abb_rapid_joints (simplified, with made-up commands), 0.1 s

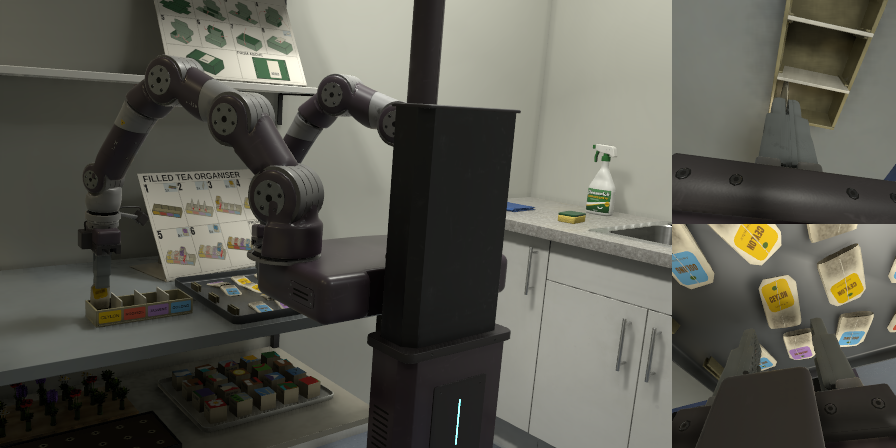R joints -25 38 21 89 8 38 29, 419 -1 64, -13 3 -99, -19 -98 -1, 50. L joints 27 39 17 88 3 32 61, 470 388 80, 7 1 -100, -100 0 -7, 1. Torso joints 694. Base. Camera -887 774 475, 79 -58 -18, -58 -81 5
T_ROB_R: MoveAbsJ [-24.9,37.7,21.0,89.0,7.9,38.2,29.3], v10, fine, tool0;
T_ROB_R: g_MoveTo 50.3;
T_ROB_L: MoveAbsJ [26.7,38.6,17.1,88.0,2.7,32.2,61.2], v10, fine, tool0;
T_ROB_L: g_MoveTo 1.3;
Set_torso [694.4];
Set_base [0.0,0.0,0.0];

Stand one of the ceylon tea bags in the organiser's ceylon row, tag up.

T_ROB_R: MoveAbsJ [-24.9,37.6,21.0,89.1,7.9,38.1,29.3], v10, fine, tool0;
T_ROB_L: MoveAbsJ [26.6,39.3,17.4,87.7,2.8,31.5,61.2], v40, fine, tool0;
T_ROB_L: g_MoveTo 0.0;
